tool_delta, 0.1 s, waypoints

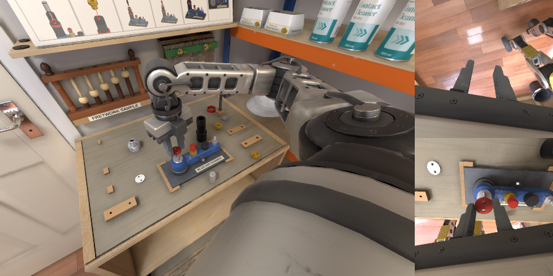R -92 349 318, 1 100 0, 66 0 75, 30. L -407 233 -138, 0 100 0, 100 0 6, 35. Base. Head -49 44. Camera 472, 0 69 72, 100 0 0

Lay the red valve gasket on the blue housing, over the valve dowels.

R500500511500500500495 L500500501500500499500 B500500500 E501500
